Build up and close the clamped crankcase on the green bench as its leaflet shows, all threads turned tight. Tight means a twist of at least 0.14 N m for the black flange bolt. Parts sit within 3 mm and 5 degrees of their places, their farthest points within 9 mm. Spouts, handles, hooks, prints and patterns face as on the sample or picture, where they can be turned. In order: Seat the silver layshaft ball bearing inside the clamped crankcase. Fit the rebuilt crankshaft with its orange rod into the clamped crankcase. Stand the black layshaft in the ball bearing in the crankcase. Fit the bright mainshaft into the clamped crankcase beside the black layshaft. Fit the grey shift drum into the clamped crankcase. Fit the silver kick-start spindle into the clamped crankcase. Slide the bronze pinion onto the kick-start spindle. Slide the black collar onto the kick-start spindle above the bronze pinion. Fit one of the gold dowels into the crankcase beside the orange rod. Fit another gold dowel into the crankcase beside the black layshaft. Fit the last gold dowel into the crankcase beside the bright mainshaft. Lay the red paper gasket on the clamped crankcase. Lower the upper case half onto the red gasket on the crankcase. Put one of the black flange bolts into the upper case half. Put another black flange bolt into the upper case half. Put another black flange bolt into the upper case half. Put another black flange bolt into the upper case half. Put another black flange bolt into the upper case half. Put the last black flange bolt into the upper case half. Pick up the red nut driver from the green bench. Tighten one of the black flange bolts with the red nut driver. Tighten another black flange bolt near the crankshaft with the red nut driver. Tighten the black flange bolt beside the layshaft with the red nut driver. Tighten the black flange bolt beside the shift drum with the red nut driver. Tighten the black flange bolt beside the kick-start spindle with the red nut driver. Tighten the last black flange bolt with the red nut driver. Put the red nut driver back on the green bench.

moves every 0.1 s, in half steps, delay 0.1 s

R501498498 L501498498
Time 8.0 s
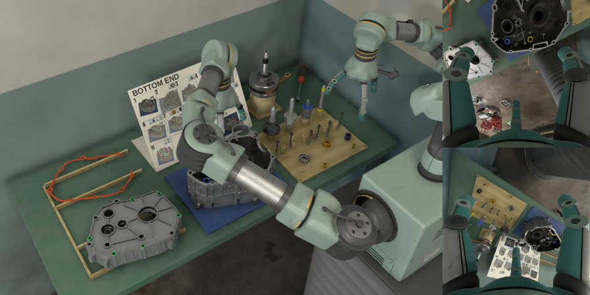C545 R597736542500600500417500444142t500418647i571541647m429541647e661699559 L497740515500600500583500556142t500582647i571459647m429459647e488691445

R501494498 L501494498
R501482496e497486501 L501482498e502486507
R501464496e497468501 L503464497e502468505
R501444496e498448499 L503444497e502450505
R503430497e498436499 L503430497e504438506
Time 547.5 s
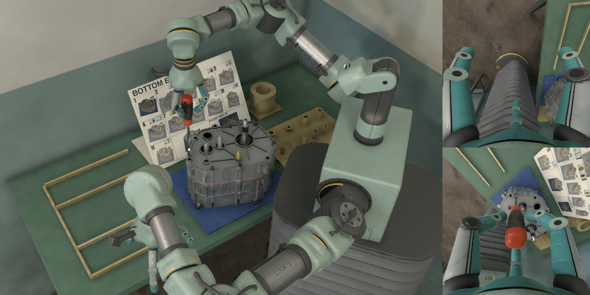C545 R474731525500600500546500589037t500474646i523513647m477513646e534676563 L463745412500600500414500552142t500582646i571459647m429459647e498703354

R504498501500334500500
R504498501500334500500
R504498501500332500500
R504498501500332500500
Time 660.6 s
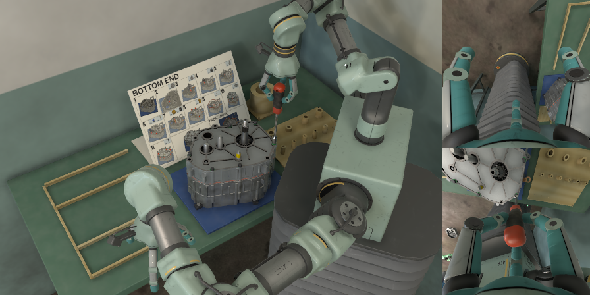C545 R540729537500600500600500501027t500477647i517510646m482511646e575682597 L463745413500600500414500552142t500582646i571459647m429459647e498703354

R503498499500658500500
R502498501499658502500
R502498501499658502500e502500501
R504498501499658502500
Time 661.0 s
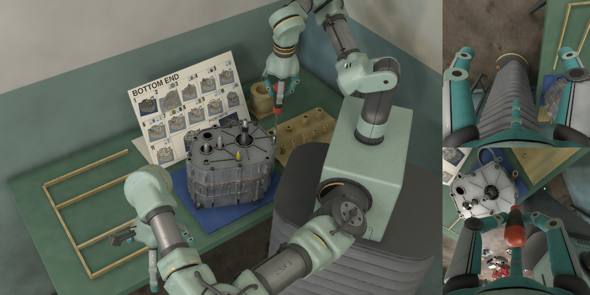C545 R540729537500600500574500433027t500477647i517510646m482511646e575682597 L463745413500600500414500552142t500582646i571459647m429459647e498703354

R504496499500658500500
R504496499498658499500t500513495m511487493
R503498499498658499500
R502498501499658502500
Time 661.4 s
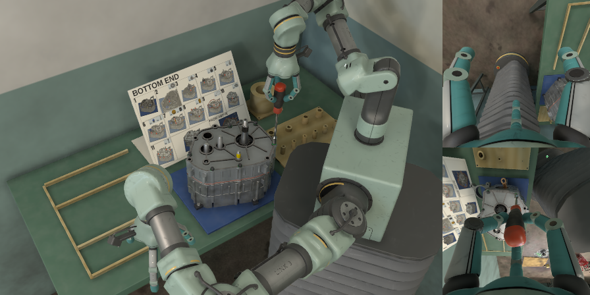C545 R540729537500600500499500400027t500477647i517510646m482511646e575682597 L463745413500600500414500552142t500582646i571459647m429459647e498703354

R502498501500650500500t500510496i494496497m509491495e500500500
R502498501500610500500t500503499i498499499m503497499
R503498499500566500500t500499500i501500500m499500500
Rt500498500i502501500m498501500
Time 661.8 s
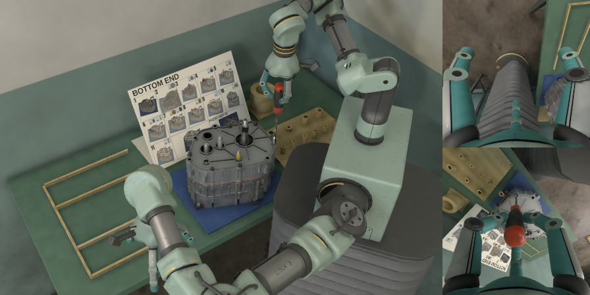C545 R540729537500600500429500430028t500476647i517510646m482511646e575683597 L463745413500600500414500552142t500582646i571459647m429459647e498703354

Rt500497500i503502500m497501500
Rm498501500
Ri503502500m498501500
R504498501t500500499i503502500
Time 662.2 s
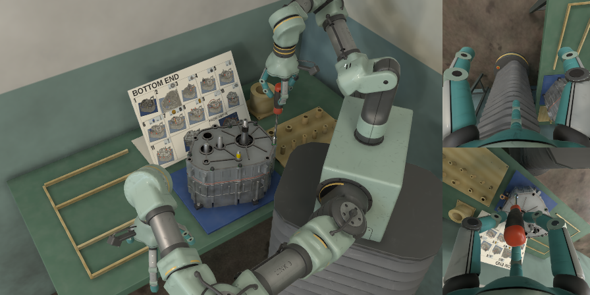C545 R540729537500600500420500440035t500472647i520511646m479512646e575682597 L463745413500600500414500552142t500582646i571459647m429459647e498703354

R504498501500490500500m499501500
R504498501500450500500t500501500m499501500
R502498501500402500500
R502498501500362500500
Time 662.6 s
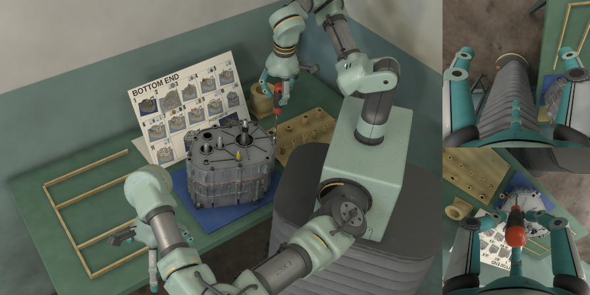C545 R540729537500600500428500430037t500473646i523513646m477513646e575682597 L463745413500600500414500552142t500582646i571459647m429459647e498703354

R503498499500344500500
R503500499500336500500e500498500
R503500499500334500500
R504500501500332500500
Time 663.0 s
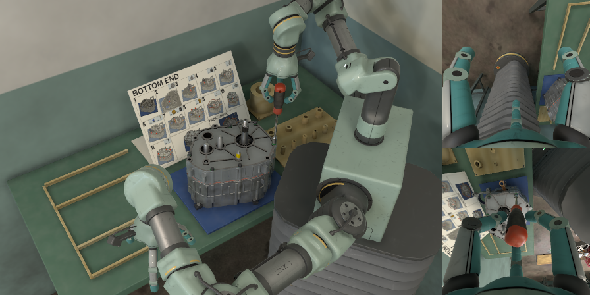C545 R540729537500600500513500401037t500473647i523513647m477513646e575682597 L463745413500600500414500552142t500582646i571459647m429459647e498703354

R504498501500332500500
R504498501500332500500
R503498499500332500500
R503500499500334500500e500498500
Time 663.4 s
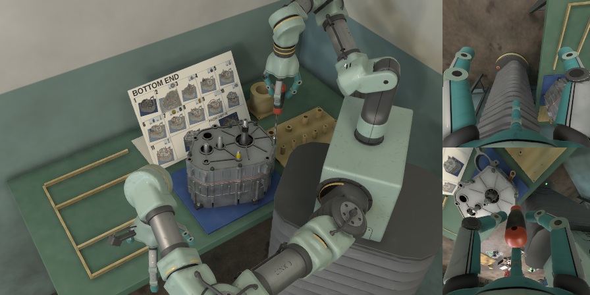C545 R540729537500600500579500439037t500473647i523513647m477513646e575683597 L463745413500600500414500552142t500582646i571459647m429459647e498703354

R503500499499334502500
R504500501499332502500
R504498501500332500500
R504498501500332500500
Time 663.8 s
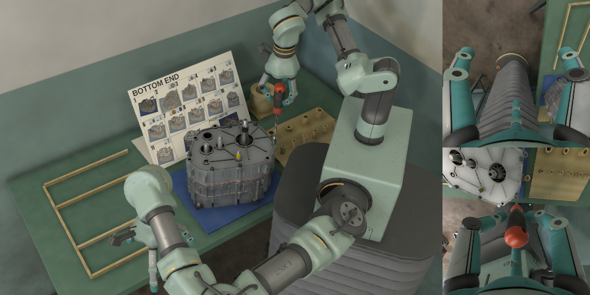C545 R540729537500600500597500524037t500473647i523513647m477513646e575682597 L463745413500600500414500552142t500582646i571459647m429459647e498703354

R502498501500332500500e501496498
R502500501500332500500
R503500499500332500500
R504500499500334500500
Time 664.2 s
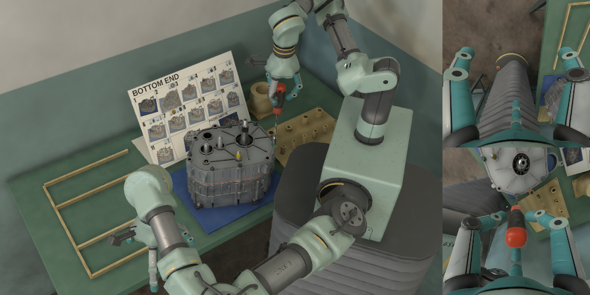C545 R540730537500600500542500591037t500473647i523513647m477513646e575682597 L463745413500600500414500552142t500582646i571459647m429459647e498703354

R503498499500334500500
R502498501499334502500
R502498501500332500500e502498501
R504500501500332500500
